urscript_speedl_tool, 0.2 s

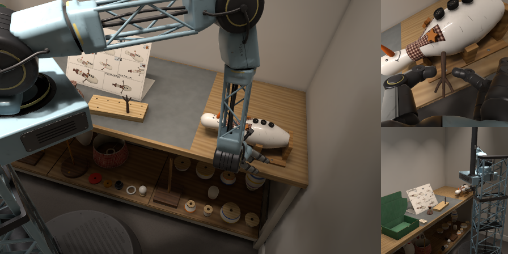R 284 877 777, 34 58 74, 75 30 -59, 32, tips 0 -29 158, 30 122 159, 0 26 160, -30 122 159. Base. Camera 961, 7 71 70, 100 -10 0

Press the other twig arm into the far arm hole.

speedl(in_tool([0.019, -0.010, -0.110, 0.00, 0.00, 0.00]), a=5)
rq_move(203)
set_thumb([0.000, 0.000, 0.000])
set_index([0.000, 0.000, 0.000])
set_middle([0.000, 0.000, 0.000])
set_ring([0.000, 0.000, 0.000])
set_base([0.000, 0.000, 0.00])
